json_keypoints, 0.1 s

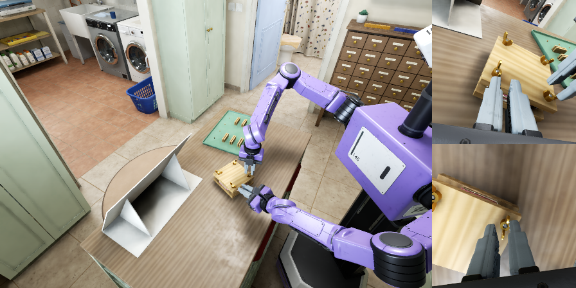R 496 -195 90, -1 0 -100, -88 47 1, 16. L 548 -110 80, 42 -83 -36, -81 -53 27, 11. Base. Camera 771 449 868, -14 -73 -67, -98 20 -1
{"right": {"points": [496.3, -195.5, 209.7, 511.7, -203.3, 89.5, 479.7, -186.5, 89.8]}, "left": {"points": [497.5, -10.4, 123.5, 535.6, -118.2, 84.0, 560.7, -101.9, 75.8]}, "base": [0.0, 0.0, 0.000]}

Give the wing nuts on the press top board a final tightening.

{"right": {"points": [497.8, -194.7, 209.5, 514.3, -199.4, 89.4, 479.8, -189.0, 89.6]}, "left": {"points": [505.9, -3.8, 130.1, 532.5, -113.3, 86.3, 553.9, -99.7, 74.3]}}
